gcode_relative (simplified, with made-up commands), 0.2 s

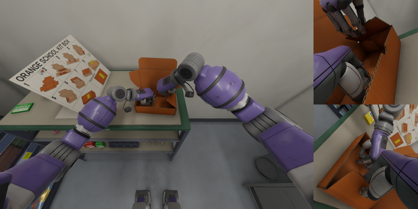R 495 -57 990, 34 -25 -91, 17 96 -20, 2, tips 12 30 124, 20 46 124, 4 48 126, -13 53 124. L 509 28 903, 16 -28 -95, -47 82 -32, 0, tips 22 -44 81, 20 -42 122, 6 -44 75, -10 -40 66. Base. Head 0 52. Camera 121 0 1384, 62 0 -79, 0 -100 0

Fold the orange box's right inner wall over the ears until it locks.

T1 G91 G1 X-0.1 Y2.6 Z-0.5 A-0.4 B0.2 C0.0 S0.0
T1 M100 (thumb) 0.9 -0.1 0.0
T2 M100 (index) 0.2 1.6 -0.1
